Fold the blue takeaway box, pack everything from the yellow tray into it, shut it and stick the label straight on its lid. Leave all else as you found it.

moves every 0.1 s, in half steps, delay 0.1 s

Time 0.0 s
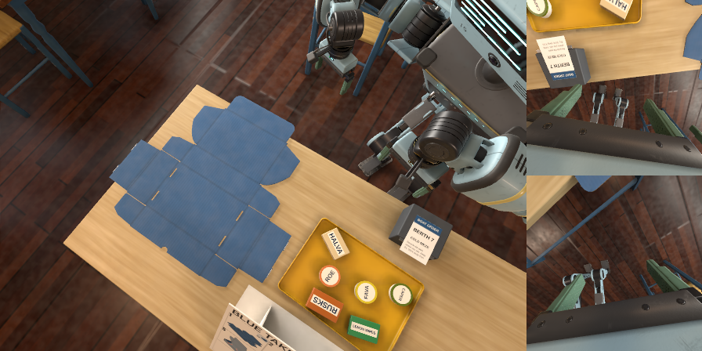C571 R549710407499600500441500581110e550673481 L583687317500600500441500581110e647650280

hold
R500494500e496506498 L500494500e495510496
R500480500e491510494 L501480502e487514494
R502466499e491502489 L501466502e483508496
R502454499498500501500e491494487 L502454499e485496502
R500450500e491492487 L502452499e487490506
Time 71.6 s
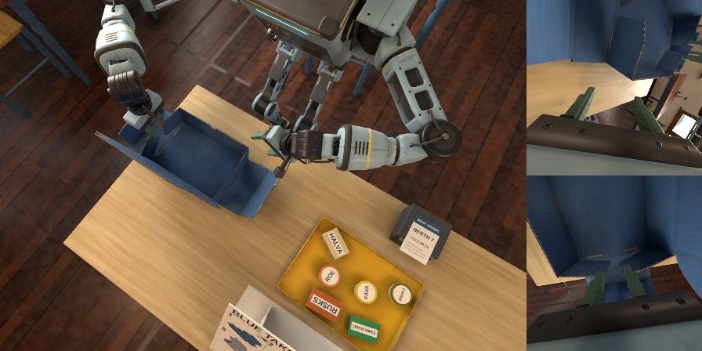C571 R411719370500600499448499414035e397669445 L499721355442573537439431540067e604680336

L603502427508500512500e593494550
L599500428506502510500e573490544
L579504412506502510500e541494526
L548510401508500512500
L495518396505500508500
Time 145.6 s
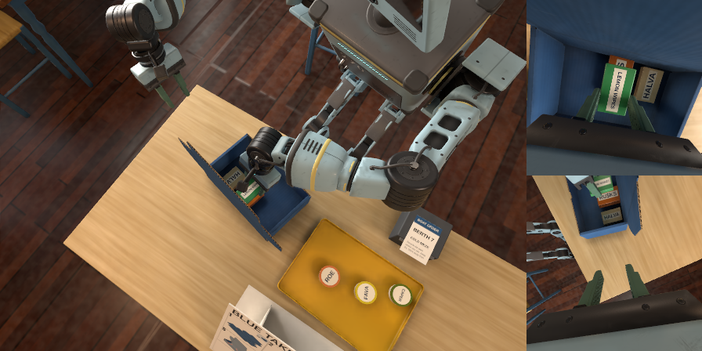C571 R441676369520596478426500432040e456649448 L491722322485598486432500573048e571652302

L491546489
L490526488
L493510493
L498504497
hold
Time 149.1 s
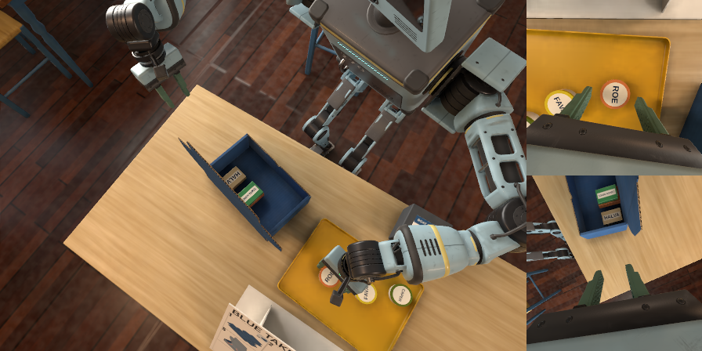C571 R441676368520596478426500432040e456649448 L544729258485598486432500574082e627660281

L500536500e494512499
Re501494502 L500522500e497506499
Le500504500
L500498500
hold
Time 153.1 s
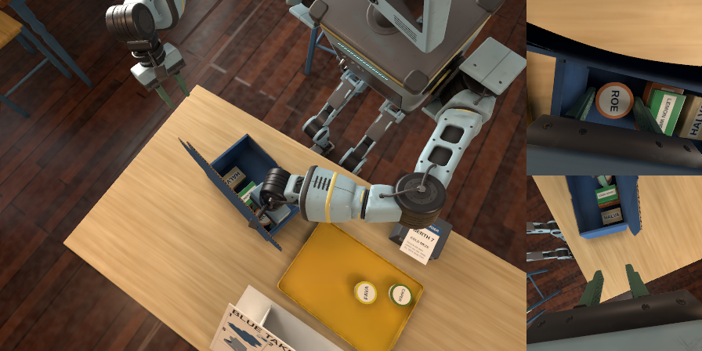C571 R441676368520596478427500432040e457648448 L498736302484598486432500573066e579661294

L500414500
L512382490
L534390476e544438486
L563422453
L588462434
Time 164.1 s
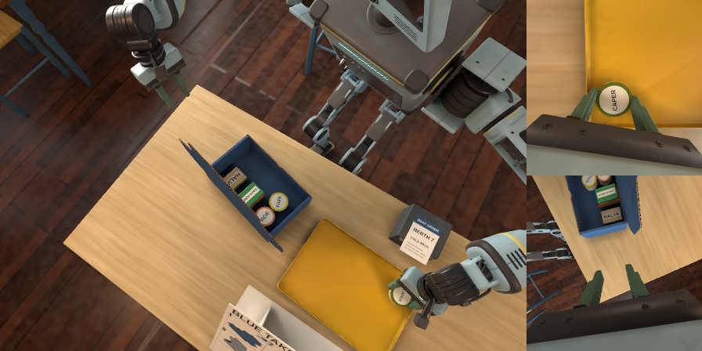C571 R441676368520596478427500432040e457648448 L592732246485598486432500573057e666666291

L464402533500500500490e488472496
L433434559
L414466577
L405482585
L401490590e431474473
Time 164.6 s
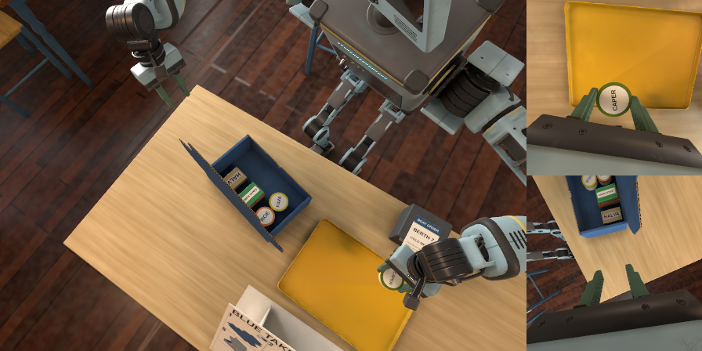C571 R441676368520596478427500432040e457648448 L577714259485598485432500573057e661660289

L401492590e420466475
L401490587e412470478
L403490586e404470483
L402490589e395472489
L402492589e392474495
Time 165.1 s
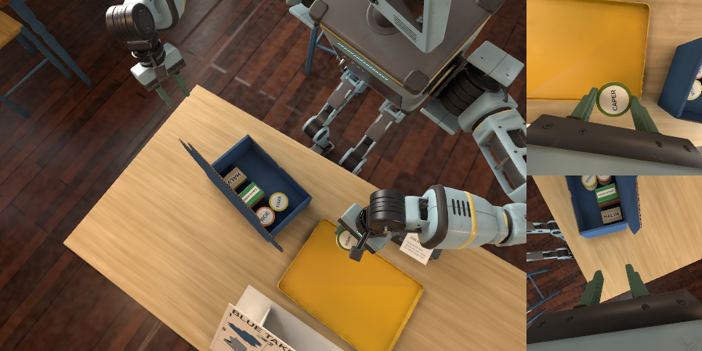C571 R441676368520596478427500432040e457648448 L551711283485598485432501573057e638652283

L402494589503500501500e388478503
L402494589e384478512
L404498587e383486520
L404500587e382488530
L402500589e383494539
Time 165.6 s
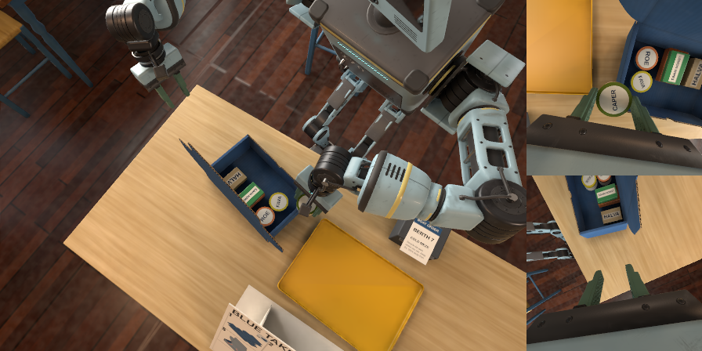C571 R441676368520596478426500432040e457648448 L525710307485598486432500573057e607646285

L402500589e385494550
L404500587e389502557
L404500587e396504564
L406506586e400506573
L412518582
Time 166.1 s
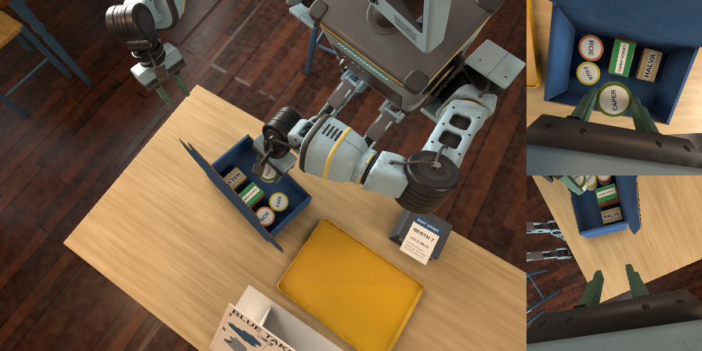C571 R441676368520596478427500432040e457648448 L499711331485598486432500573057e577645300

L442558565
L473596543
L491598520e479552511
L495576508e488534508
L494546499
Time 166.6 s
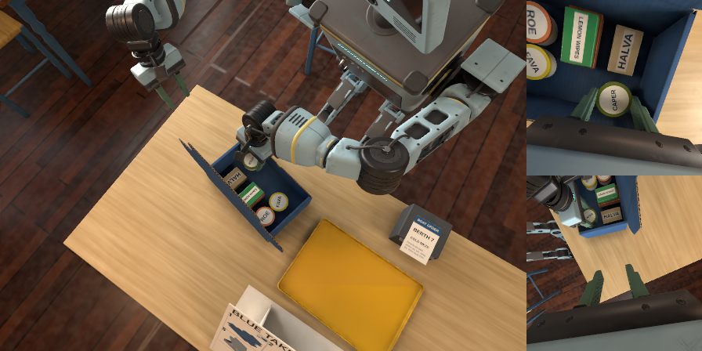C571 R441676368520596478427500432040e457649448 L488729344485598486432500573057e561656312

L493522493
L492510488
L490504488
hold
L496500498
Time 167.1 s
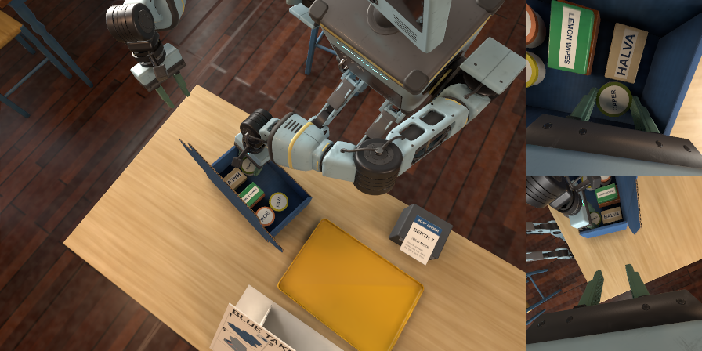C571 R441676368520596478427500432040e457648448 L486734342485598486432500573057e559659313

L500498500
hold
L500500500500500500510
L500500500500500500509
L500500500
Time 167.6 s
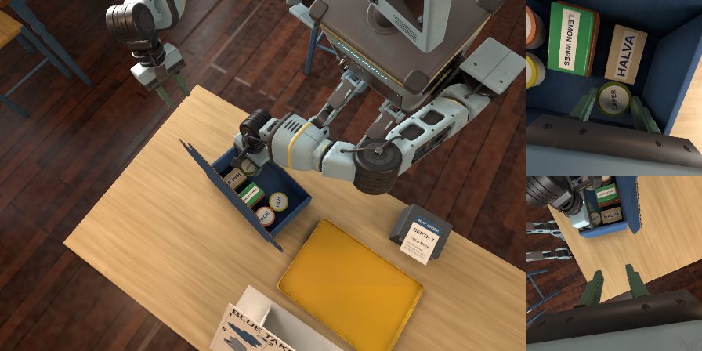C571 R441676368520596478427500432040e457648448 L486734342485598486432500573066e559660313

hold
L500490500
L500442500
Re500502500 L502392496500504500500e515442493
L515374479501516502500e534434476
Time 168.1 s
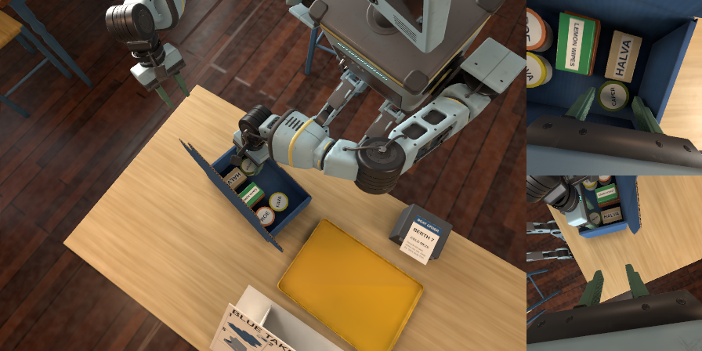C571 R441676368520596478427500432040e457648448 L486726342485598486432500573066e560657313

L528386458501532502500e554442458
L539414435501548502500
L548440422501560502500
L552448414500564504500
R500498496 L553450416500566504500e589500443
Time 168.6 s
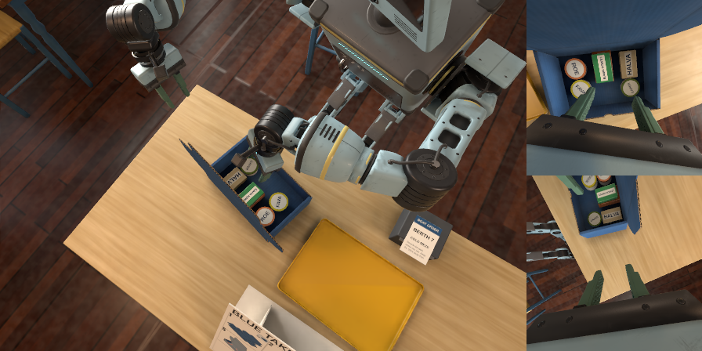C571 R441676368520596478427500432040e457649448 L495701327478597495466498594066e575645301

R501498476 L554452418500566504500e584502453
R504500455502500499500 L554452418500566504500e575508462
R504500443 L555452415500566504500e566510470
R503502441502500499500 L557452414500566504500e554508477
R502502444502500499500 L556452417499566503500e542506485
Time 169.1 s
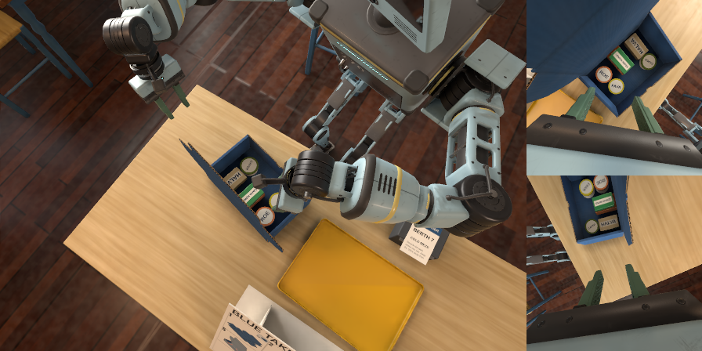C571 R442676359521596479427501432040e458647439 L510688304476596511527496596066e597647288

R503500446502500499500 L550452418499564503500e526498493
R504502447 L527460416501556502500
R503504448502500499500 L504468414499546503500
R502508458 L474486426499532503500
R507520470 L448512445498514501500
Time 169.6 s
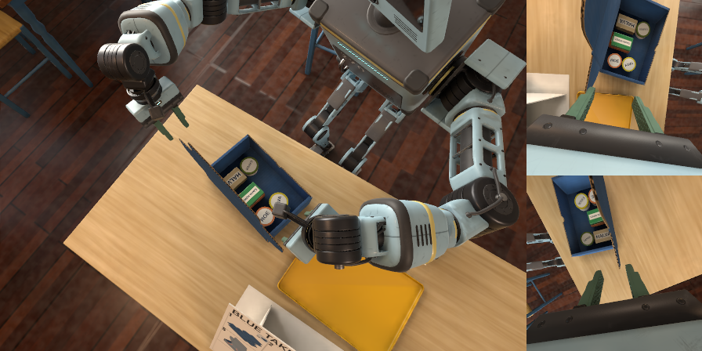C571 R443677344523596481427504432040e464646422 L517677281481595524570496571066e600647287

R507530477 L436532463497504499500
R510544482 L450548485
R512552485 L472556504
R512546490 L487550509
R510532494 L493534507
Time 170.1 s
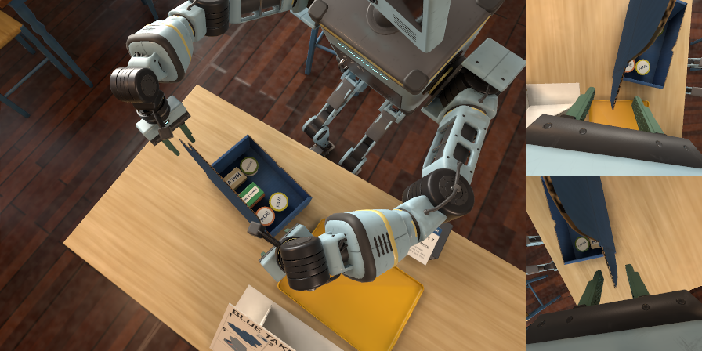C571 R445687339522596481427504432040e465651417 L506687276483595524573496568066e584651293

R505518497 L496518505
hold
hold
hold
hold
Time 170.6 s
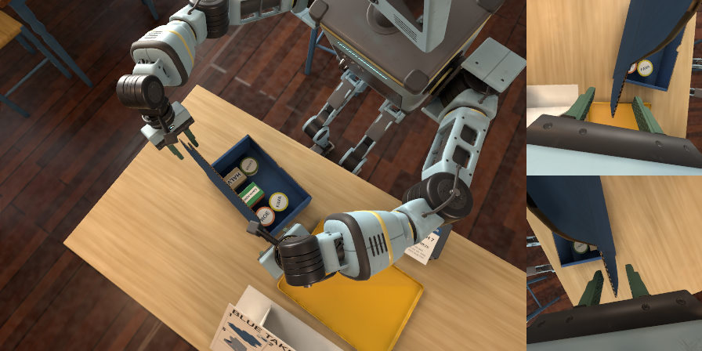C571 R446690338522596481427504432040e464653418 L505690277482595524573497568066e585653292

hold
R502498503
hold
hold
hold
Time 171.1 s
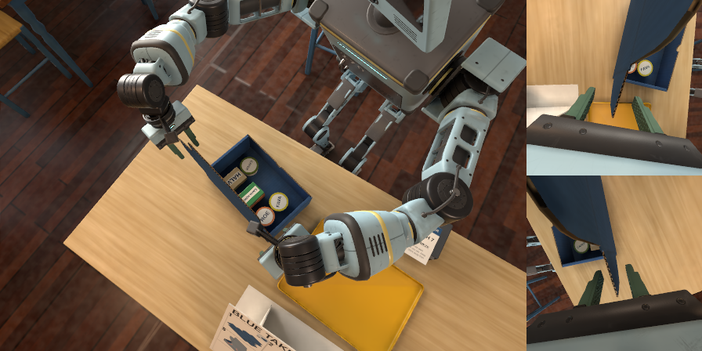C571 R446690339522596481427503432040e464653418 L505690277482595524573497568066e585653292

R498498501500500500460 L500500500502500499460
R499498503500504500500e501500502 L501500502502498499460e504492500
R505498508500520500500 L507500507500480500460
R512500511500538500500 L512498511498462501460
R519502514499550503500 L512500516498450501471
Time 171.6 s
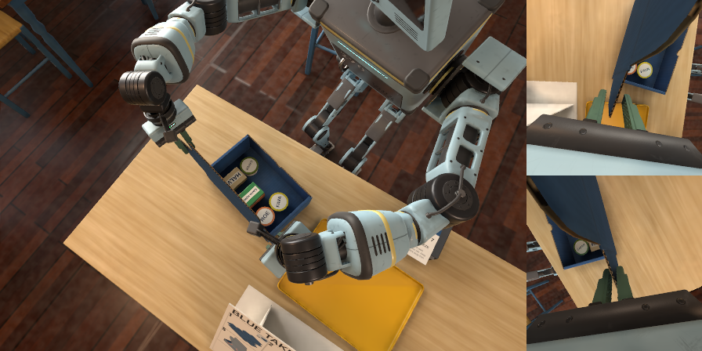C571 R447690340520596479420503440004e463653420 L506690278480596522566496575022e587652291

R522502512499556503500e485482555 L512498519497442502500
R525502513499560503500e488472548 L512498523497440502500e552486485
R526504512497562502500 L512500526496438505500
R528506511495562503500 L510500527497438507500
R530506509495560503500 L508500528497440507500
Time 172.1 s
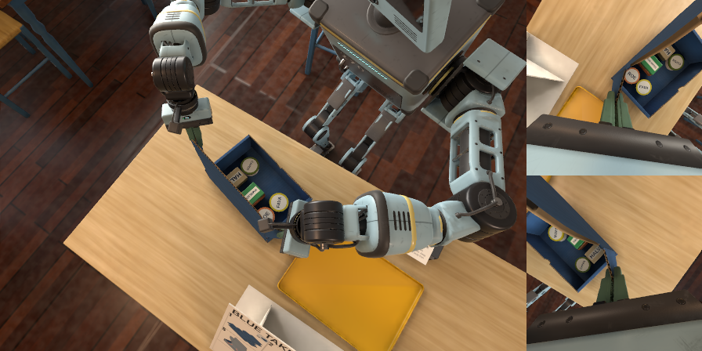C571 R453690343501595469401498489002e459650434 L510691283469595504518502598002e601651286

R528508506494560502500 L506502527498440508500
R528510503492560503500 L503502527498438508500e511480502
R528512503489560502500 L504504528499438513500e505478504
R529514505486560504500 L504506528498440515500
R529514501485560502500 L501508528498440515500
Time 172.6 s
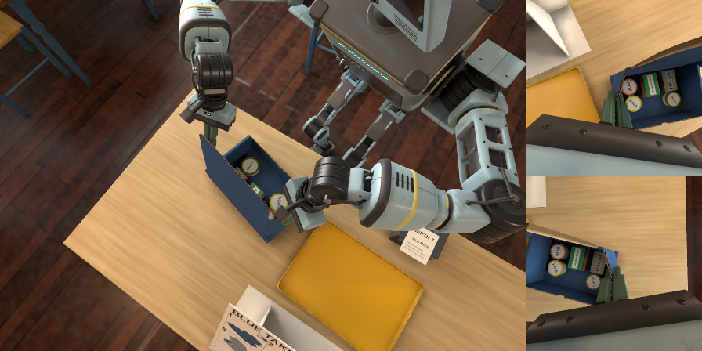C571 R461691344478591465410495544002e459646438 L511692291463591480462505592002e606646285

R525514498486560500500e510488475 L500508526501440516500
R522516498485554498500 L498508523504446517500
R519516500484546501500 L499510520501454516500
R519522507480534506500 L506514520494466520500e490496504
R520530516475520516500 L516524521486480526500
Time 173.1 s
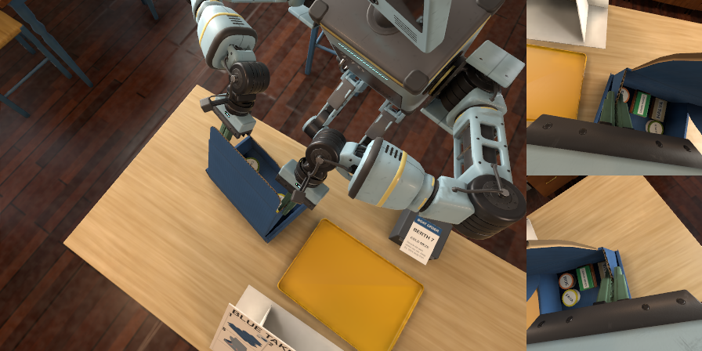C571 R467693343457583465441503581002e461644433 L511694297462583459423497564002e601645287

R520540523471508526500 L523532521476492529500
R519546526469502529500 L527540521470498531500
R517552527470500531500e493536493 L526546519467502530500
R515554524470498531500e497542481 L524550515467502530500
R510552520473498529500 L519550511470502527500
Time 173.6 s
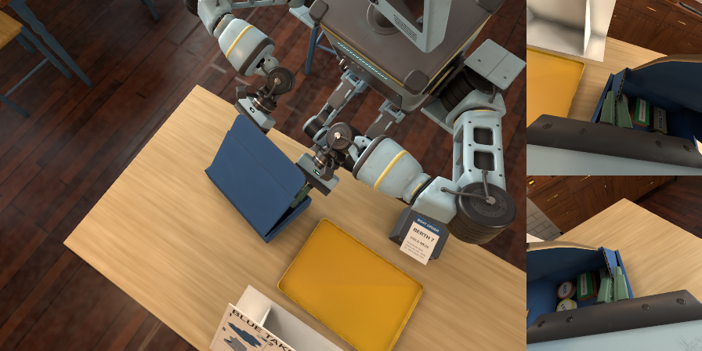C571 R474702348434551445441509580002e459649432 L517703304441552439424490564002e602651285

R506548517478496526500 L516546506471504521500
R501544513483496522500 L514540503475504516500e479540504
R499536510487496518500 L509534499479504511500e483530504
R498524508494498509500 L505522497489502505500e489518505
R498514504 L502510496
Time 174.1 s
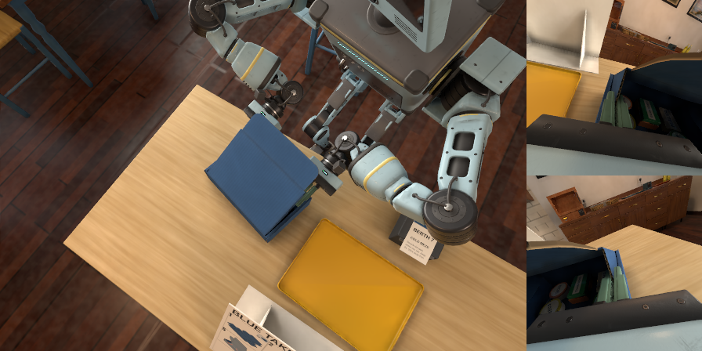C571 R476711351427521435435507576002e460662424 L520712306430521432430492571002e596663286

L500504496503498498500
hold
R498510504502500496524 L500504496503498498524
hold
hold
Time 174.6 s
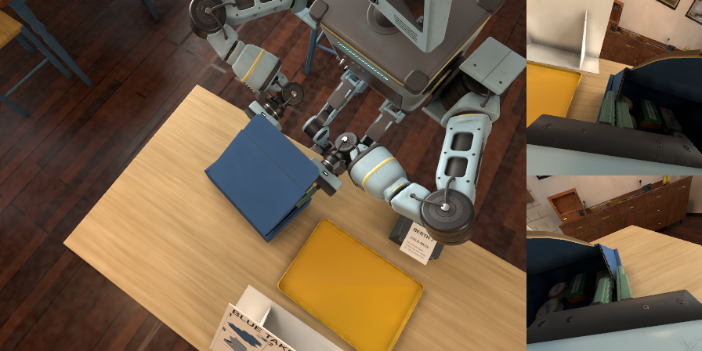C571 R476713352427522436435506576016e460663424 L520713306430521432429492570010e595664286

R497498499
hold
hold
R501498502502500496500 L504500502502500496500
R514492522519500481500e492470524 L522494512519500481500
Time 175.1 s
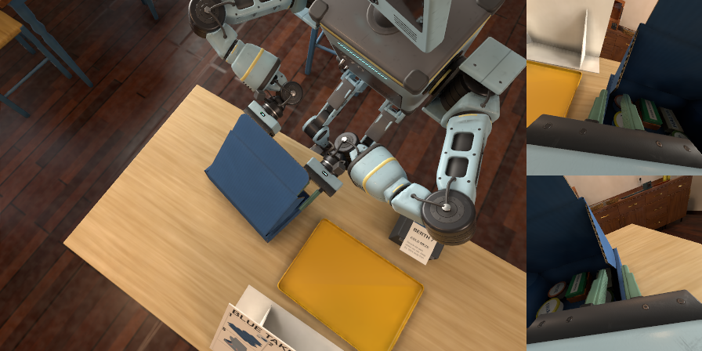C571 R476713352427523436435507576026e460663425 L520713305430523432429492570026e596664286

R520484546534500464500e485450555 L544484517533500467500
R486470571527500468500 L567472486527500471500
R445464580514500477500e475460658 L572468442518502484500
R442466561502498466500e488474671 L539482413522510490500e668494488
R467470533494496449500e504486652 L499496406533520493500e648512501
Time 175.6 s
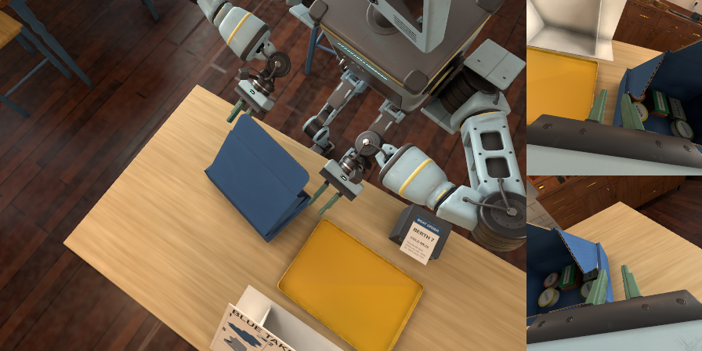C571 R471706367437551442437510577026e456653447 L534707299437550441429492570026e616655282

R489476509491496442500e511494614 L463512417541526493500e589516502
R499478498491496442500e514498581 L441518433544530495500
R503480493491496449500 L438516447540526496500
R505484492493496459500 L447512458532522498500
R506486494493498464500 L453510464529518498500e467496497
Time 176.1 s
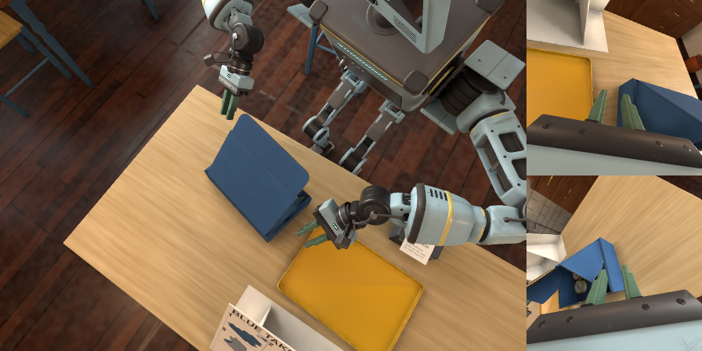C571 R468700369470569435448545572026e458651475 L522711281431569478444470577026e635656282

R506486494493498464500 L457512463528518496500e462516493
R506486494495496463500 L455512462528518496500e455534493
R506486494495496463500 L455516462528518496500e445546495
R506484494495498463500 L456514464530520495500
R505482492493498464500 L453512475531520497500
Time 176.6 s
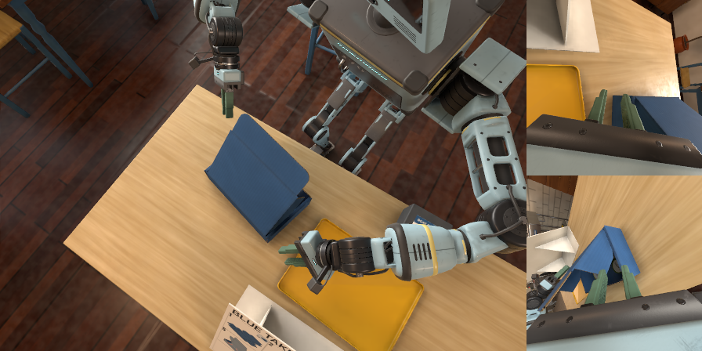C571 R470696367496571430465564568026e460653481 L510714271433574509456451575026e624662281

R506486494495498463500 L452522492531518497500
R506482494495496463500 L451520501528514496500
R506480494493496459500 L448524512528512496500
R507478493492496450500 L439536546532508494500
R508470490490496440500 L436544571531506492500
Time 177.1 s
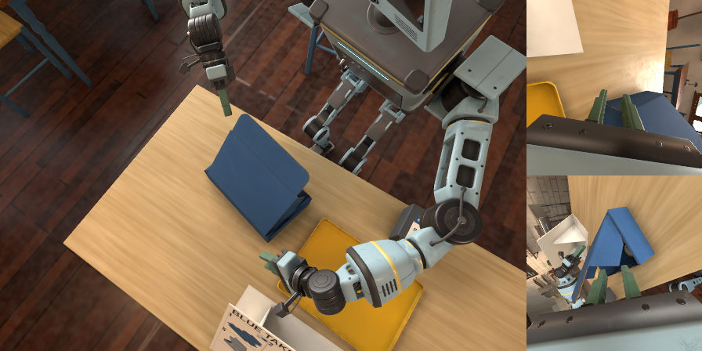C571 R472691366523564426489577563026e460656483 L497720271439569539464432564026e600673285

R508464490490496435500 L458528553517502494500
R506462491489496434500
R508462490490494435500 L501498497500498500500
R508464490491494437500e494546483
R505468492491496444500e496552486 L500502500e498494497
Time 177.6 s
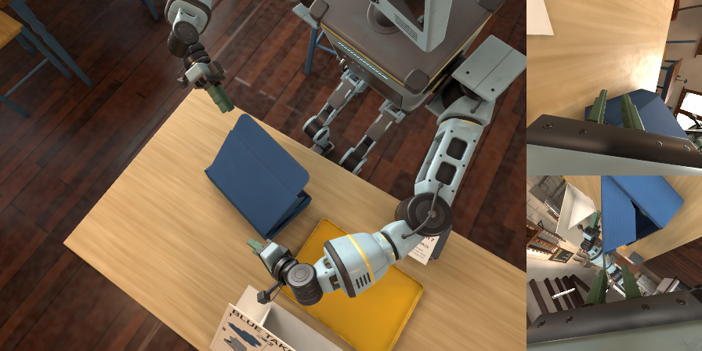C571 R473682363555532423533576555026e459664481 L490724280442566548462426556026e588678290

R501474494491496453500e499556487
R502476496493496459500e501558487
R502486496496498474500e502542492
hold
R500498500
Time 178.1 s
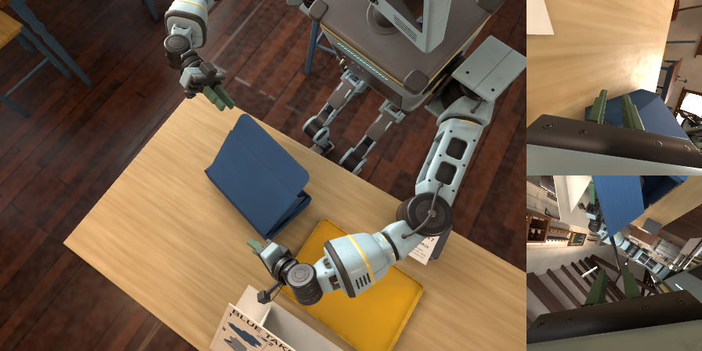C571 R474676362564506423556564552026e458678478 L490725280442566548462426556026e589677290

hold
R503502501501500502514 L498502504501502502486
R514506496494502506500 L488510526504504502500
R526510488490504511500e504524500 L483518551508506502500
R538510471493504507500e501536480 L489518550510504496500
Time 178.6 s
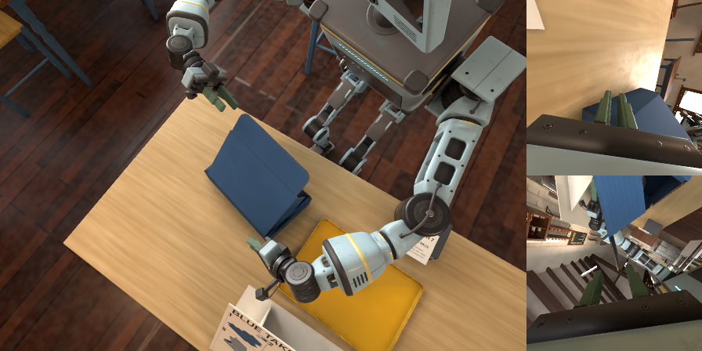C571 R476677361563506422555567550040e458678478 L488726284443565550464425555012e588678290

R542506454e497536462 L500514533509502492500
R539504454e496532457 L506508520507500493500
R530502465e499524465 L508500512505500497500
R517500482e500514481
hold
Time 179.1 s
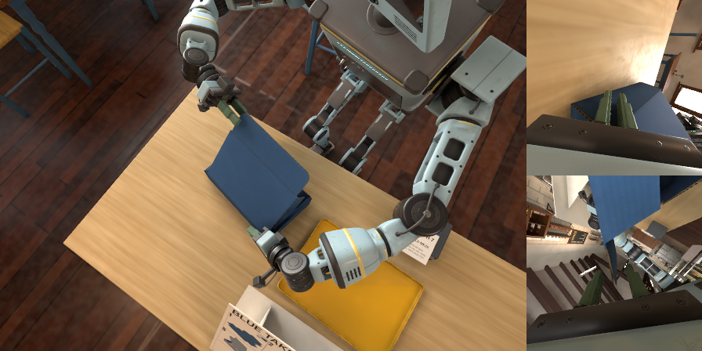C571 R485679351562506421554570548040e458687470 L489728291446564555461423551012e588680290

hold
hold
R500500500500500500460 L500500500
R500500500498500504500 L498500501
R500504500489500512500e506520498
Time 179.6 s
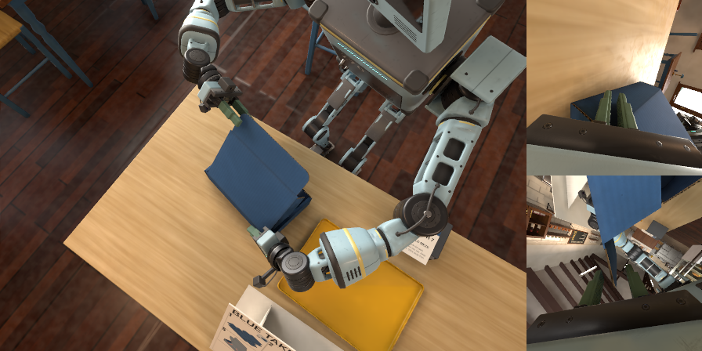C571 R485679351561506421554570547032e458687470 L489728291446564555461423551012e588680290

R504506502479500523500e512542497
R505510504470500531500
R505510504462500541500
R505514504455502548500
R505516504448502552500
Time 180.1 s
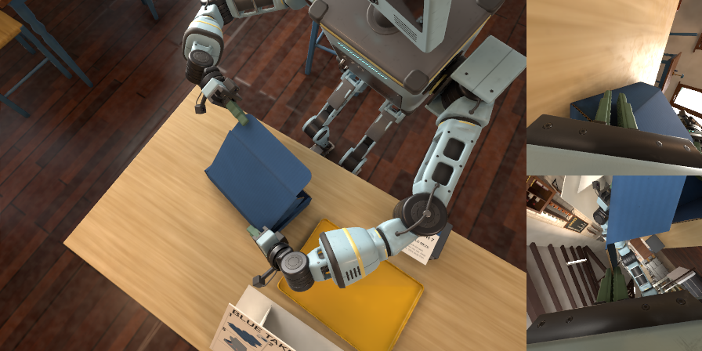C571 R486681352560504420531591528002e461695470 L488728291446564555461423551012e588680291

R503520505444502557500 L501500502
R501522502441500559500
R499524498442500561500
R497524495441502559500e528552484
R493522493442502558500
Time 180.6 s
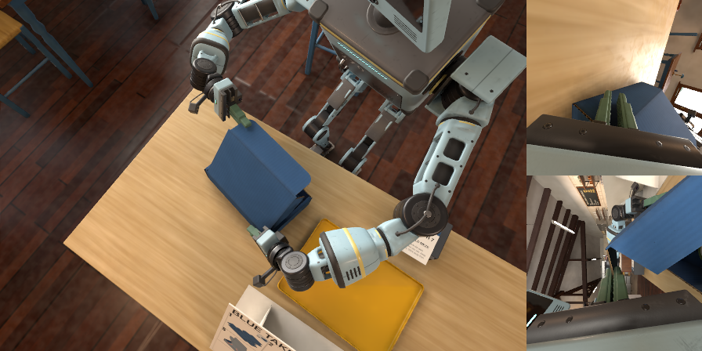C571 R486688353560499420477596481002e467709469 L489728291446564555461423551012e588680290

R492520491444502557500
R491518489448502552500
R490516488454502546500
R493508493469500529500
R495498496487504506500
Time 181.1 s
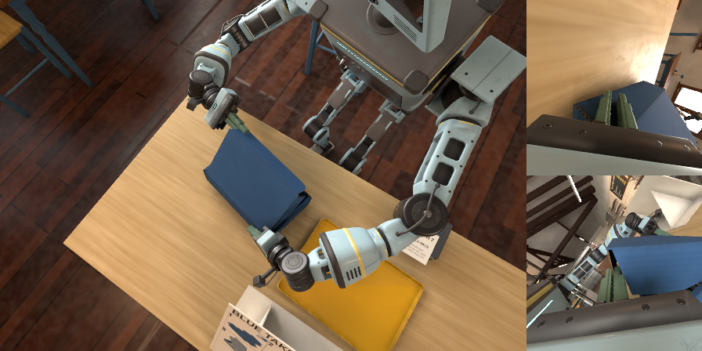C571 R484694350563495423440559447002e473720462 L489728291446564555461423551012e588680290

R506488506523502469500e488482522
R514476510551502439500
R515470512568500424500
R512470511568498424500
R504482507544498450500
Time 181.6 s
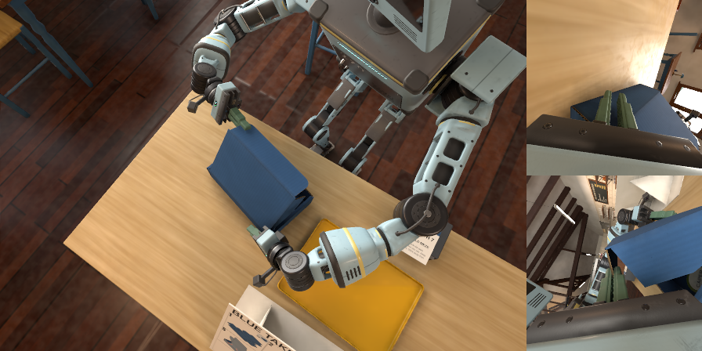C571 R486688352559498419472593477002e469713467 L489728291446564555461423551012e588680290

R501498502514498481500
hold
hold
R499504498501498497540
R497504499501498497540
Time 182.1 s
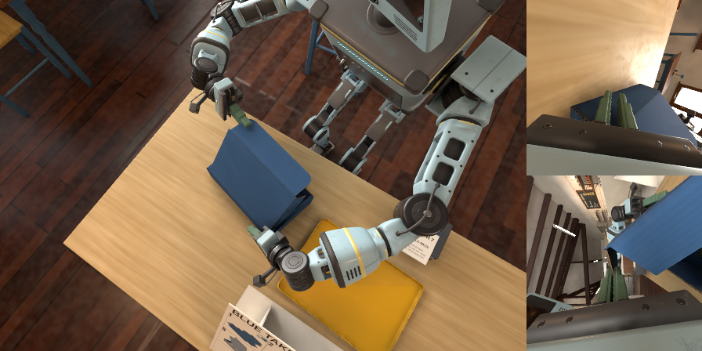C571 R487687353559499419486598489002e467708469 L489728291446564555461423551012e588680290

R499504498499498498540
R499502498498500501528
R500500500500500500500
hold
R499500503
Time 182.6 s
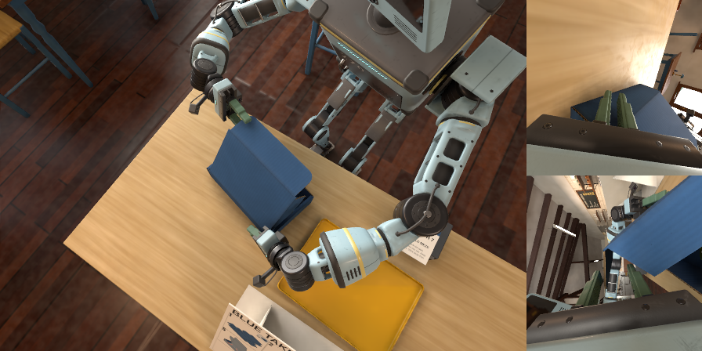C571 R486687352560499420487599489045e467709469 L489728291446564555461423551012e588680290

R488502515
R476500532502498499500e499488529
R453492556506496501500e494470542
R439480568508490512500
R452468547508480528500
